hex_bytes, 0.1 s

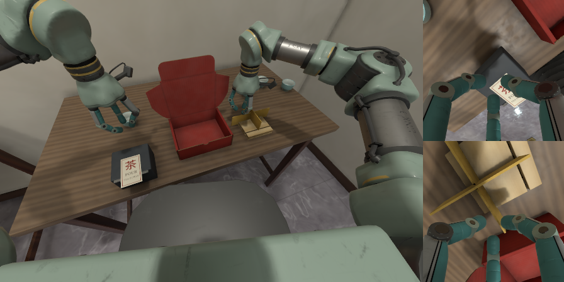R 123 395 470, 0 100 0, -64 0 -76, 24, tips 0 -20 147, 17 10 147, -17 10 147. L -258 310 299, 0 100 0, 100 0 9, 23, tips 0 20 147, 17 -10 146, -17 -10 146. Base. Camera 492, 0 80 60, 100 0 0

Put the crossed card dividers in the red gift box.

800801871800800800D54800800800800800800800800800800800800800800800D5D800800800800800800800800800800800800
